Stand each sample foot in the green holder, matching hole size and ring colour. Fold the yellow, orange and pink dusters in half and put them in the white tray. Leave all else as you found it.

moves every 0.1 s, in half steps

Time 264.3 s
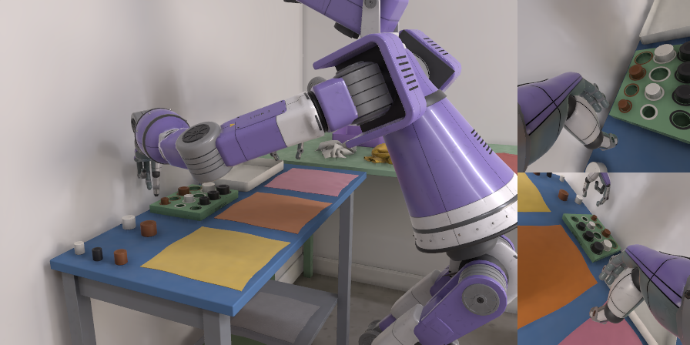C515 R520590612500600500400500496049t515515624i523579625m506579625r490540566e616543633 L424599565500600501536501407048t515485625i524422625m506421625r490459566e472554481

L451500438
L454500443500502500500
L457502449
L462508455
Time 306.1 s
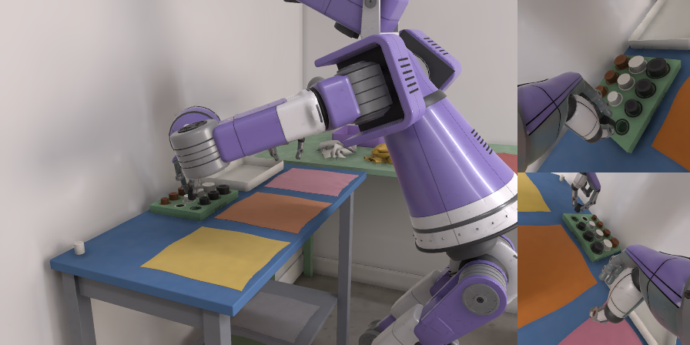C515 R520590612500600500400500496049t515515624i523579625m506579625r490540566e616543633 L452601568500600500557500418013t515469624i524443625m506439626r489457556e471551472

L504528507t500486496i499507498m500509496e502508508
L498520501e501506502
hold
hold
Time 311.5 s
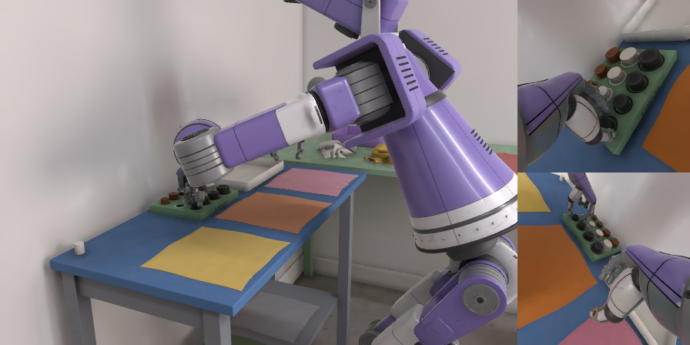C515 R520590612500600500400500496049t515514624i523579625m506579625r490540566e616543633 L453608569500600500557500418031t515476625i523431625m506430625r490460566e472555473

L496456498
L491454493
L480462482
L464474468
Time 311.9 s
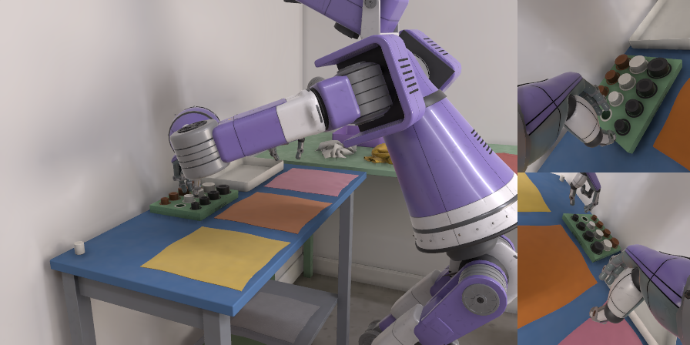C515 R520590612500600500400500496049t515514624i523579625m506579625r490540566e616543633 L450599566500600500557500418035t514479625i524428625m506428625r490460566e471550471

L453488456
L446496449500498500500
L442500446e501484460
L437500442500498500500
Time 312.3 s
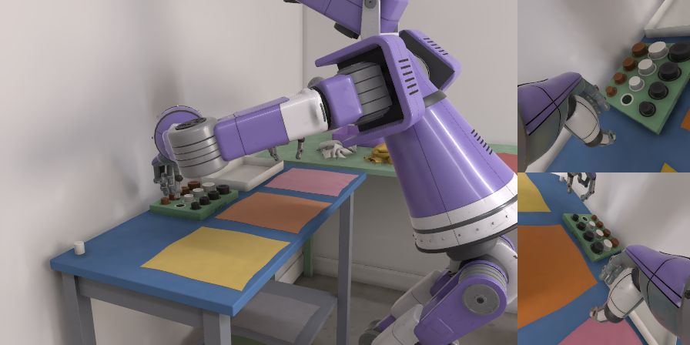C515 R520590612500600500400500496049t515514624i523579625m506579625r490540566e616543633 L438599555500600500558500418035t514479625i524428625m506428625r490460566e471548463

L435500439
L435500439500498500500
L432500438
L432500438500498500500
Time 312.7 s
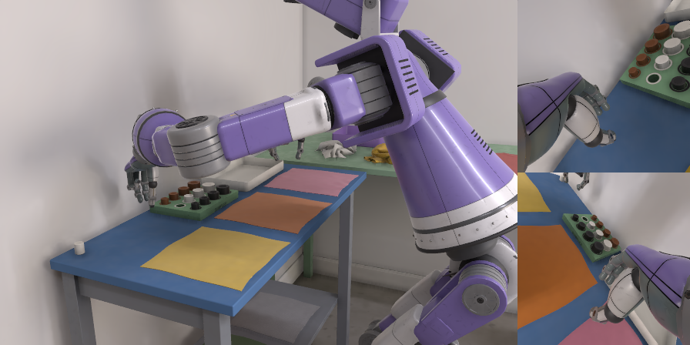C515 R520590612500600500400500496049t515514624i523579625m506579625r490540566e616543633 L424599542500600500558500419035t514479625i524428625m506428625r490460566e472546456

L432500438500496500500
L432500438
L435502439e500490493
L439500441498498501500
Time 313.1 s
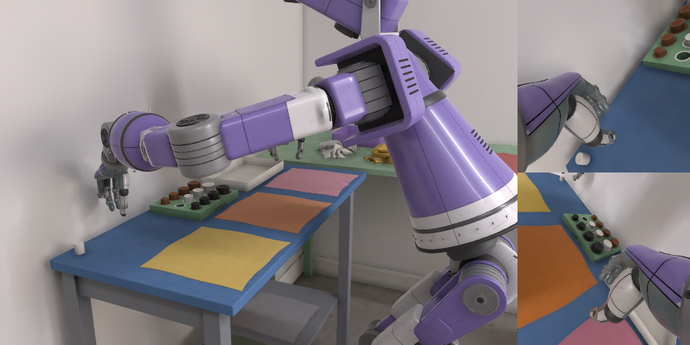C515 R520590612500600500400500496049t515515624i523579625m506579625r490540566e616543633 L410599528500600500560500420035t514479625i524428625m506428625r490460566e473544453

L442498446
L443500448500498500500
L445500451
L452502454
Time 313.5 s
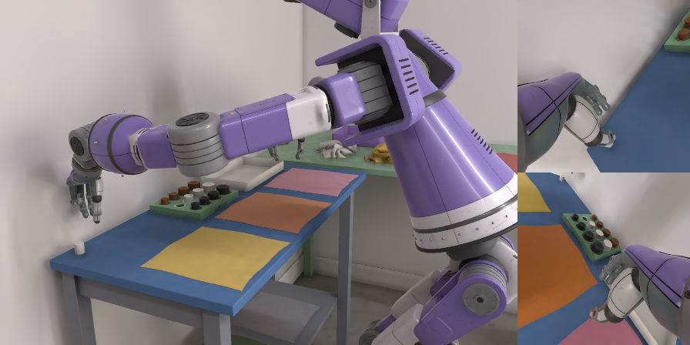C515 R520590612500600500400500496049t515515624i523579625m506579625r490540566e616543633 L398599517500600500561500421035t514479625i524428625m506428625r490460566e472544455

L461508463
L468516470
L480526482
L491530493
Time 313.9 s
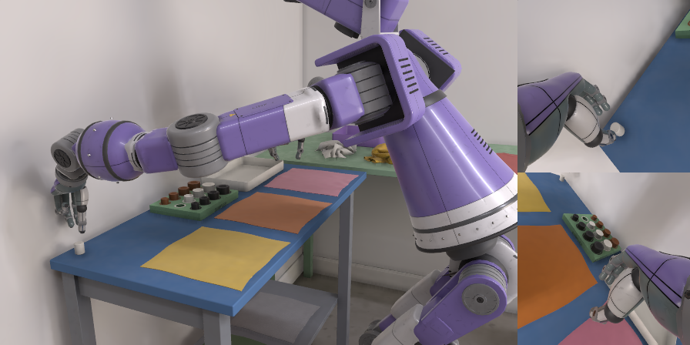C515 R520590612500600500400500496049t515514624i523579625m506579625r490540566e616543633 L393603511500600500561500421035t514479625i524428625m506428625r490460566e471546459

L497520499
hold
hold
hold
L500516500
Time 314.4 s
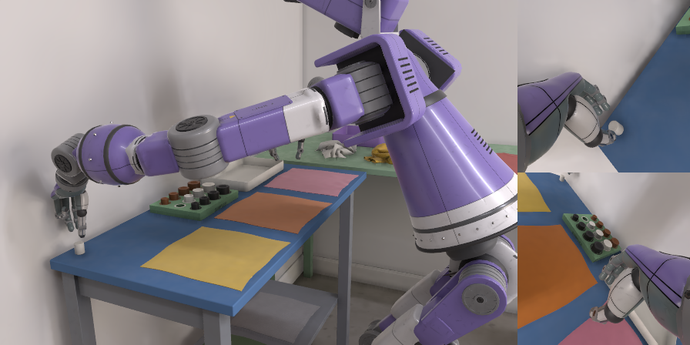C515 R520590612500600500400500496049t515515624i523579625m506579625r490540566e616543633 L393604511500600500561500421035t514479625i524428625m506428625r490460566e471547460

L500534500
L500542500
L498538501
L499522503
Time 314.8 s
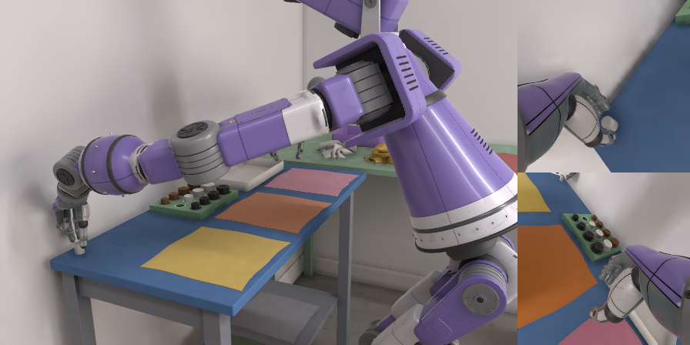C515 R520590612500600500400500496049t515514624i523579625m506579625r490540566e616543633 L392612512500600500561500421035t514479625i524428625m506428625r490460566e472550463

L500508500
hold
hold
Lt501496500i500502500m500503500
Lt501493500i500505500m500505500
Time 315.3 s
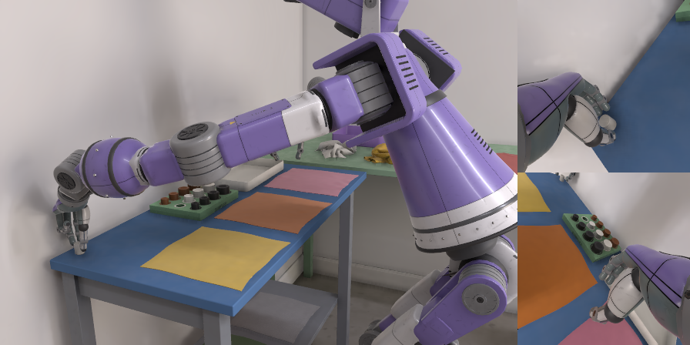C515 R520590612500600500400500496049t515514624i523579625m506579625r490540566e616543633 L392613512500600500561500421032t515477625i524429625m506430625r490460566e472551464

hold
Lt500495500i500505500m500505500
Lt500496500i500505500m500505500
Lt500496500i500505500m500505500
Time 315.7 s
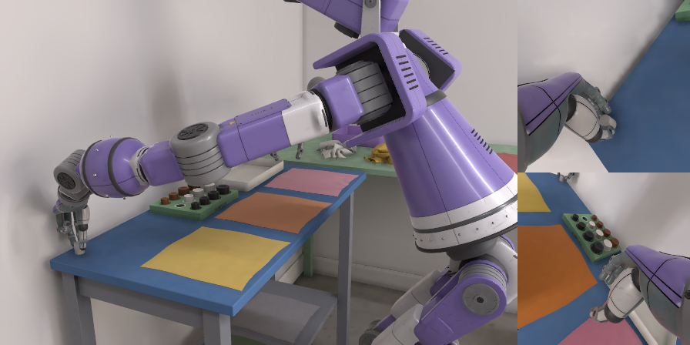C515 R520590612500600500400500496049t515515624i523579625m506579625r490540566e616543633 L392613512500600500561500421019t515470625i524436625m506436625r490460566e472551464

Lt500496500i500505500m500505500
Lt499500500i500505500m501500500
Li500505500m500499500
Lt500497499i500501500m500502499
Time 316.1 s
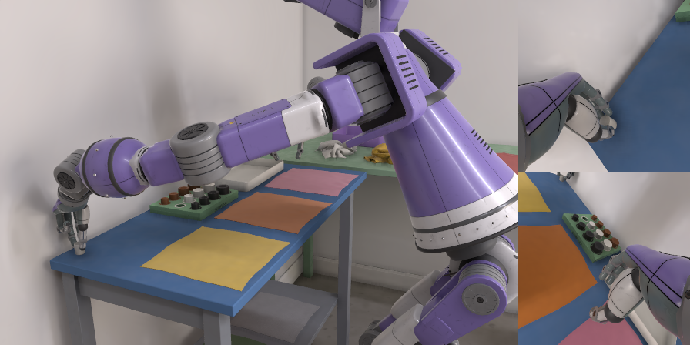C515 R520590612500600500400500496049t515514624i523579625m506579625r490540566e616543633 L392613512500600500561500421017t515471625i524441626m507436626r490460566e472551464

Lt501490498i499502499m499505499r500500499
Lt502486496i499503498m500507498r500500497
Li499504498m500506498
Li499505499r500500497
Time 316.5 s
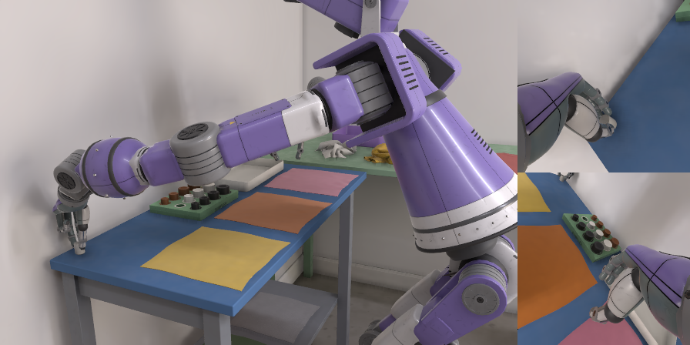C515 R520590612500600500400500496049t515514624i523579625m506579625r490540566e616543633 L392613511500600500561500421014t516468624i524440625m506437626r490459563e472551464

Li499506498m500507497r500500497
Lt500489497
Lr500500497
L501498502r500500497
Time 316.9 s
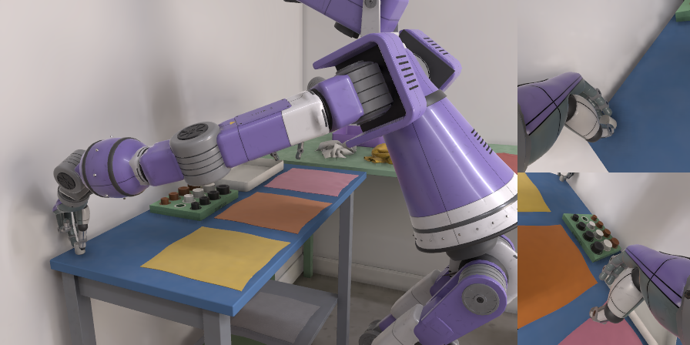C515 R520590612500600500400500496049t515514624i523579625m506579625r490540566e616543633 L392613512500600500561500421014t515468624i524440625m507438625r490459560e472551464

L501486502t501487496
L500470500r499499498
L500458500m499507497
L503454501r500499499e495474480
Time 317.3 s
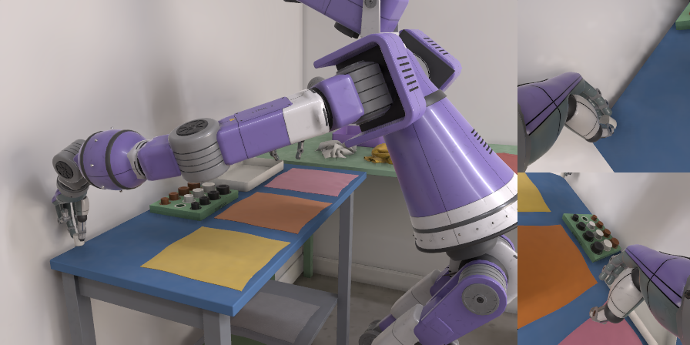C515 R520590612500600500400500496049t515514624i523579625m506579625r490540566e616543633 L393606512500600500561500421014t516468624i524440625m506438625r490459557e472549461

L510452513t501486496r500499499
L521456527500502500500i499506498m500508497
L533470543500504500500r500499499
L544488553500504500500t501485496
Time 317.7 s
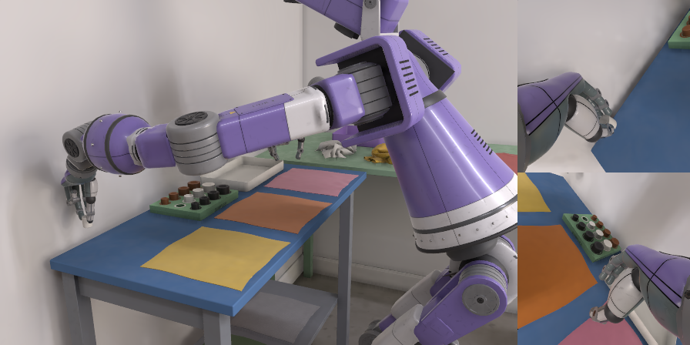C515 R520590612500600500400500496049t515515624i523579625m506579625r490540566e616543633 L398598519500600500559500420014t516468624i524440625m506438625r490457556e471544457

L549498562499504498500
L554500566499504498500
L555500568502506499500
L555502568502506499500e497498511
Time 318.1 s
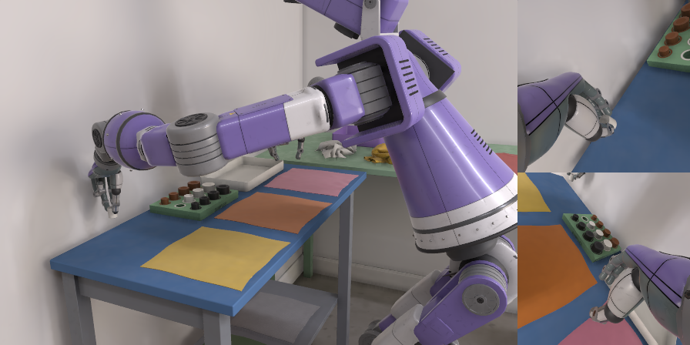C515 R520590612500600500400500496049t515514624i523579625m506579625r490540566e616543633 L408598531500600500557500418014t516468625i524440625m507438626r490457556e471545457

L557500571502506499500
L555498572500506500500
L557500571500506500500
L557500571
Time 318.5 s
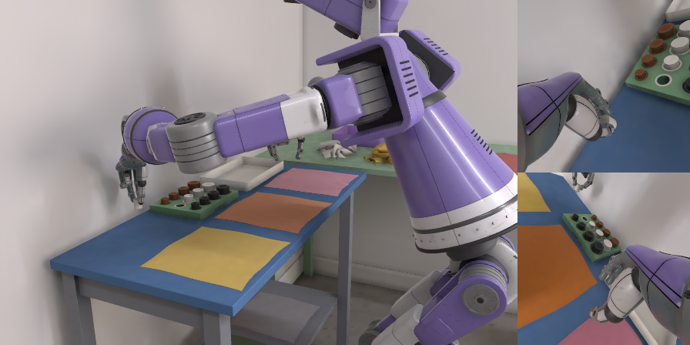C515 R520590612500600500400500496049t515515624i523579625m506579625r490540566e616543633 L421599548500600500553500415014t516468625i524440625m507438626r490457556e470545462

L555500568500504500500
L552500567500506500500
L550500563500506500500e497498537
L548500560500504500500
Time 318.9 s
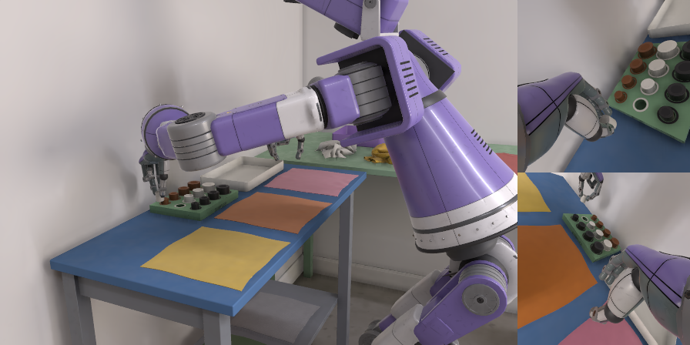C515 R520590612500600500400500496049t515514624i523579625m506579625r490540566e616543633 L431599561500600500550500414014t516468625i524440625m507438626r490457556e470546470

L543500556500504500500
L542504550
L535510542
L527518533
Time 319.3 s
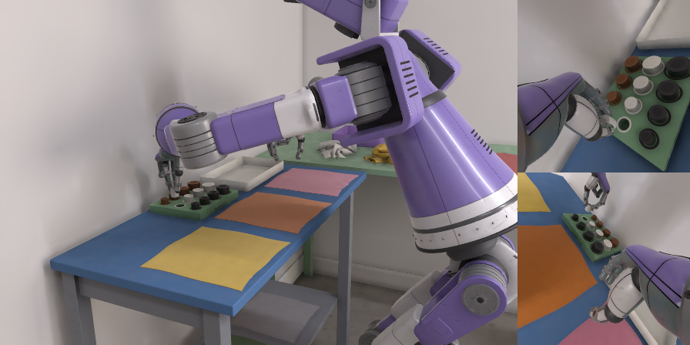C515 R520590612500600500400500496049t515515624i523579625m506579625r490540566e616543633 L440600572500600500549500413014t516468625i524440625m507438626r490457556e470548478

L517526520
L505530509
L500520500
L499508498
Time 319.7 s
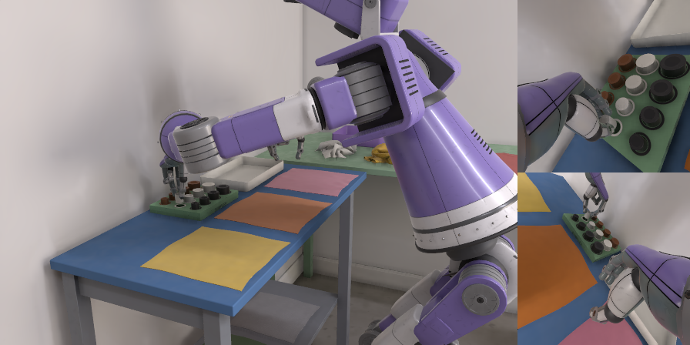C515 R520590612500600500400500496049t515515624i523579625m506579625r490540566e616543633 L441605574500600500549500413014t516468625i524440625m507438626r490457556e471550481

hold
L500500500
hold
L500504500
L500508500
L501510502
